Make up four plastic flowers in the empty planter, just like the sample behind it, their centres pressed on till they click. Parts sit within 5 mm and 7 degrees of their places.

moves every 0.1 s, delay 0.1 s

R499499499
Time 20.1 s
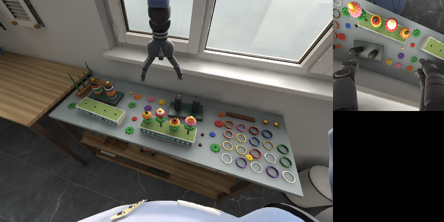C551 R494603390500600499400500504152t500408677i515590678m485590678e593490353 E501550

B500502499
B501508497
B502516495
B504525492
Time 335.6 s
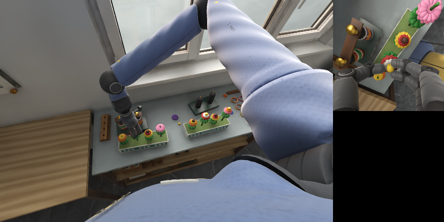C556 R452678340500600500564500423012t500480659i515514660m485515660e537546388 E485555

R499497499
R499498499
hold
hold
hold
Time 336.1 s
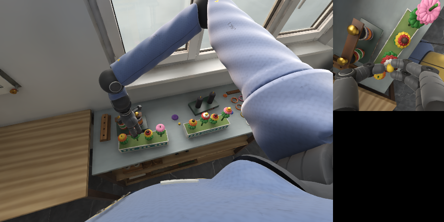C556 R452677341500600500564500423012t500480659i515514660m485515660e537546388 E485555

R499500499
R499501499
R499502499
hold
R500500498
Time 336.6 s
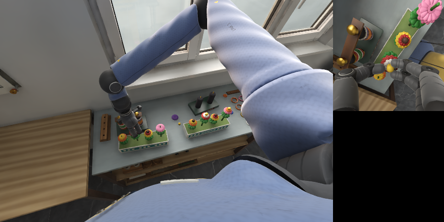C556 R451678341500600500564500423012t500480659i515514660m485515660e536547388 E485555

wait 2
R499499499
hold
Rt500501500i500499500m500499500
Rt500499500i500501500m500501500
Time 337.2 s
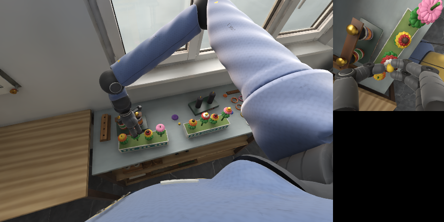C556 R452678341500600500564500423012t500480659i515514660m485515660e537547388 E485555

Rt500498500i500502500m500502500
Rt500496500i500504500m500504500
Ri500504500m500504500
Rt500499500i500505500m500504500
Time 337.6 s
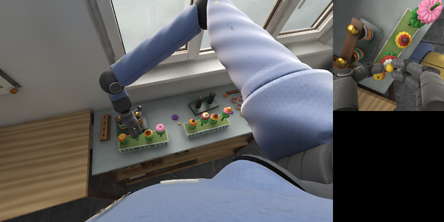C556 R452678341500600500564500423018t500477659i515517660m485518660e536547388 E485555

Ri500503500m500502500
hold
hold
R500492499t500497500i500504500m500504500
R501486499t500492500i500509500m500509500
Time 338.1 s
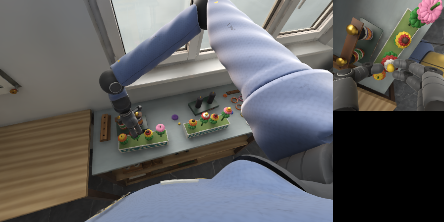C556 R452677341500600500564500423022t500477659i515521660m485521660e537546388 E485555

R508485503
R517489507
R526489511
R531488512
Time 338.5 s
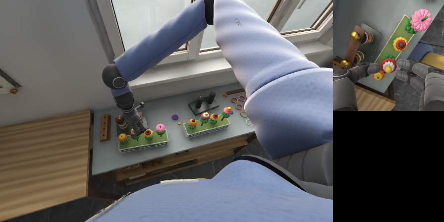C556 R458672343500600500564500423037t500469659i515529660m485529660e545542389 E485555

R526489511
R519493509e525492500
R519496510e524493499
R527498515501501499500
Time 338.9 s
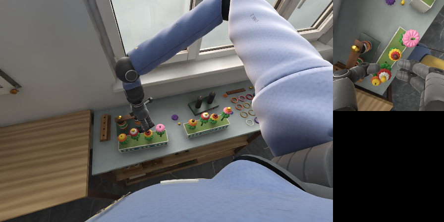C556 R468669348500600500564500423037t500469659i515529660m485529660e557539389 E485555

R538499521500504500500
R547499526500507500500
R550499528500509500500e564496491
R550499528500509499500
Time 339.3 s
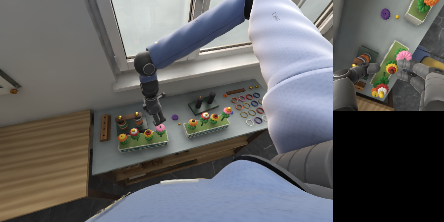C556 R486670358499600500557500418037t500469659i515529660m485529660e580538386 E485555

R548498528501508499500
R548499527501507499500
R550498528500507500500e559497479
R550499527500507500500
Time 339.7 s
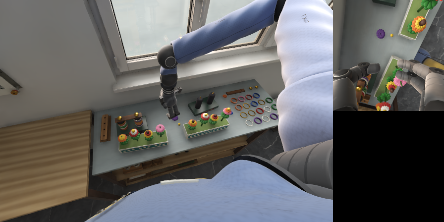C556 R508670370500600500547500412037t500469659i515529660m485529660e604537379 E485555

R549499527501507500500
R548498528501507499500
R549499528500507499500e546501475
R548499527500506499500e542500475
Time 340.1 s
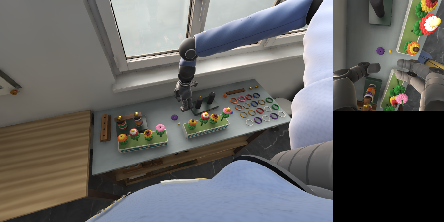C556 R528670382500600500538500408037t500469659i515529660m485529660e624537368 E485555

R549498528501507500500e541500473
R549497528501507500500e537500474
R549499527500507499500
R549499528500507499500
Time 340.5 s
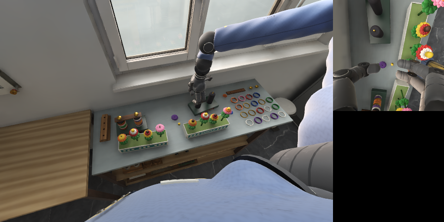C556 R549670394500600500529500404037t500469659i515529660m485529660e640537358 E485555

R549499528501507499500
R549498528501506499500e524502479
R549498527501506500500e521501480
R549497528501507500500e517502483
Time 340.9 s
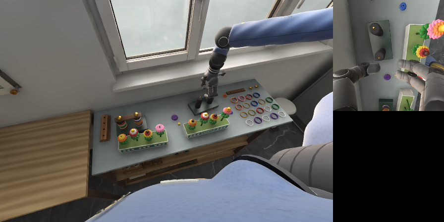C556 R568670404500600500521500402037t500469659i515529660m485529660e648537350 E485555

R550498527500507499500e516503485
R548498528500506499500e511503489
R549499528501507499500e511504489
R549498527501507499500e509505491
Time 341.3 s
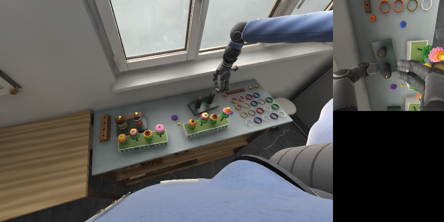C556 R591670417499600499510499401037t500469659i515529660m485529660e656538342 E485555

R547497526501507499500e506503494
R543501524501506499500e502503498
R535508520501505499500e499507502
R526518515501504499500e495508506
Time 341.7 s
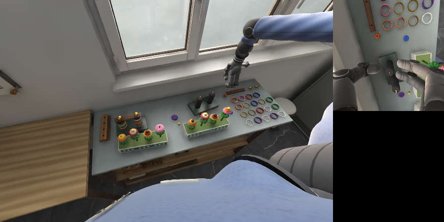C556 R610671428500600500501500400037t500469659i515529660m485529660e657540340 E485555

R518534509
R511546506501501500500
R505552503
R501554501
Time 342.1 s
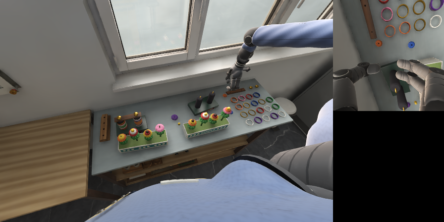C556 R616689431500600499499499400037t500469659i515529660m485529660e654546345 E485555

R501550504e482524519
R504546510e478523521
R508540520
R512536525
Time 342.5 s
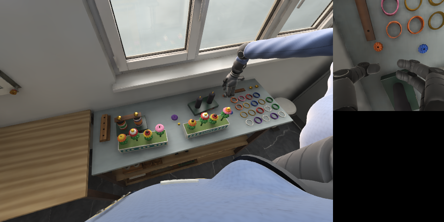C556 R618709436500600499499499400037t500469659i515529660m485529660e645555353 E485555

R511528524e475530519
R507519517e482527512
R504508507e491518505
R501501501e496511502
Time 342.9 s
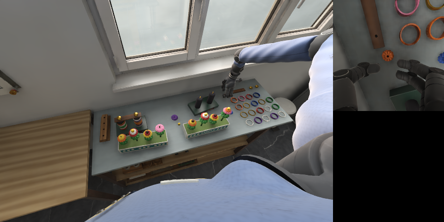C556 R622719443500600499499499400037t500469659i515529660m485529660e639564357 E485555

hold
hold
hold
hold
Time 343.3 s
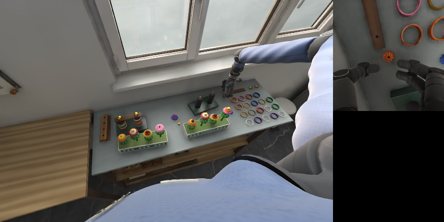C556 R622719444500600500499500400037t500469659i515529660m485529660e639565357 E485555

hold
hold
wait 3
R500497498
hold
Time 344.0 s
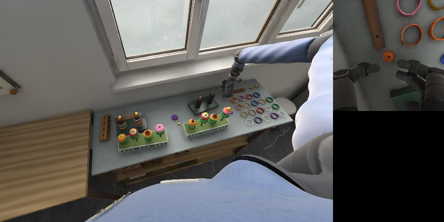C556 R622719444500600500499500400037t500469659i515529660m485529660e639565357 E485555

R500497499
hold
hold
R506506499
R511514500
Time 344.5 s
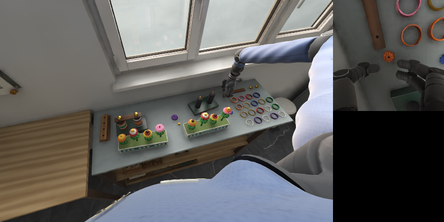C556 R623719444500600500499500400037t500469659i515529660m485529660e639565357 E485555

R511517500
R507514501
R503511499
R500507499
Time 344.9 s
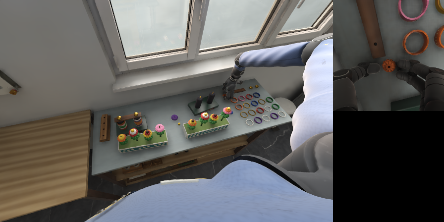C556 R627726444500600500499500400037t500469659i515529660m485529660e637570358 E485555

R499503498
Rt500500499
hold
Rm500501500
hold
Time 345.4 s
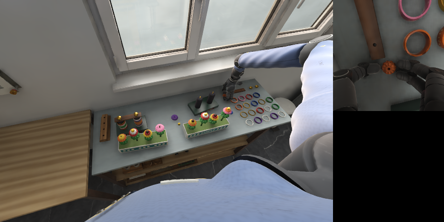C556 R627727444500600500499500400037t500469658i515529659m485529660e637571358 E485555

Ri500501501
Ri500502501
Rm500501501
R499500499500500500500t500504500i500497501m500497501
Rt500505501i500496501m500496501
R499499499i500496501m500496501
Rt500503500i500496500m500495500
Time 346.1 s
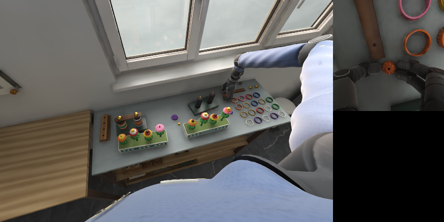C556 R627727444500600500499500400031t500473659i515526660m485527660e636571359 E485555

Rt500503500i500495500m500495500
Rt500497500i500495500m500501500
Rt500499499i500501500m500499500
Rt500501498i500500499m500498499
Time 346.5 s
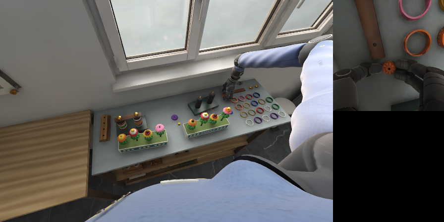C556 R627727444500600500499500400028t500474659i515523660m485524660e636571358 E485555

Ri500501500
Rt500503499i500499500
Rt500502500
hold
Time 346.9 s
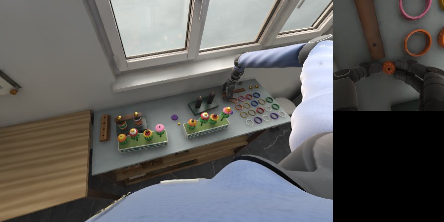C556 R627727444500600500499500400028t500473658i515524659m485524659e636571358 E485555

hold
hold
R500492499
R499485498
R495481492
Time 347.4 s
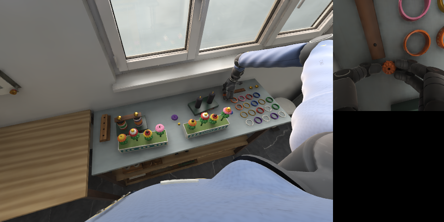C556 R627725444500600500499500400028t500473658i515524660m485524660e637569357 E485555

R491480485
R486474479
R484466475
R486458479
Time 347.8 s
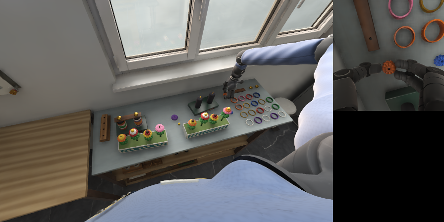C556 R622715437500600500499500400028t500473658i515524660m485524660e646562351 E485555

R491453486e514477489
R495449494
R496443496
R492442495
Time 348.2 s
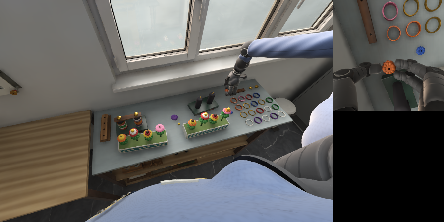C556 R619695433500600501499501400028t500473658i515524660m485524660e653552345 E485555

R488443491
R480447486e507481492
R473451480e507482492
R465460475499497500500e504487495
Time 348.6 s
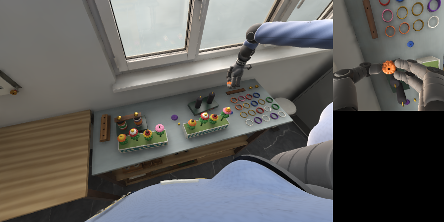C556 R611673428500600501499501400028t500473658i515524660m485524660e658543339 E485555

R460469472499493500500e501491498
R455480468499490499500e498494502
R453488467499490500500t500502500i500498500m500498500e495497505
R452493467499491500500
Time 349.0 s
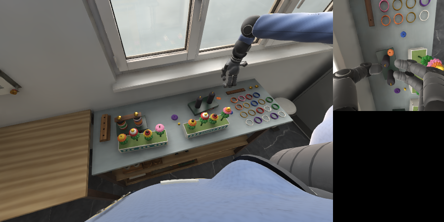C556 R596665418501600501509501400026t500475658i515523660m485523659e660541338 E485555

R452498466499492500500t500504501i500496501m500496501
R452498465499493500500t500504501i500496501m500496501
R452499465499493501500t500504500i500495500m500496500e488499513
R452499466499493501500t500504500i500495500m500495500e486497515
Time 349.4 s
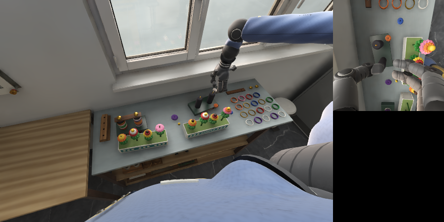C556 R574663403501600501521501402016t500479659i515518660m485518660e655539343 E485555

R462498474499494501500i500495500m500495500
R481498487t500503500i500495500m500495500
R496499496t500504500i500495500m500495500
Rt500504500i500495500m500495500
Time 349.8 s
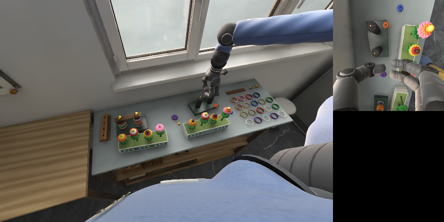C556 R565663396500600500527500404007t500483659i515512660m485513660e652539347 E485555

R500498499500500500500t500504500i500495500m500495500
Rt500504500i500496500m500495500
R499499499501498499500t500494500i500510500m500509500
R502504500501495500500t500484501i500519500m500519500
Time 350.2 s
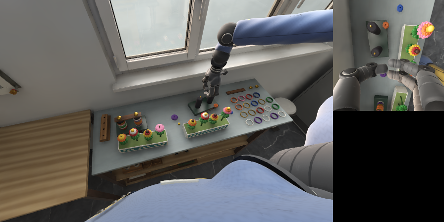C556 R565663396500600500527500404000t500487659i515508660m485508660e652538347 E485555

R506509501500490500500t500483500i500520500m500520500
R511513502500486500500
R513516503501483499500
R514518503502482499500
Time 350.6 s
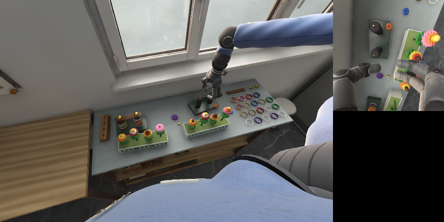C556 R569669398500600501545500411036t500470659i515529660m485529660e653541346 E485555

R513519504502481499500
R513518503501481500500e504504496
R513518503501481500500e504504496
R514518504502481499500
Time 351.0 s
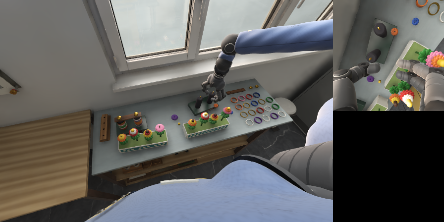C556 R574677399501600502565501424038t500469659i515529660m485529660e654543344 E485555

R513518503502481499500
R513518503501481500500
R513517504501482500500e506514494
R513517504502482500500e508517493
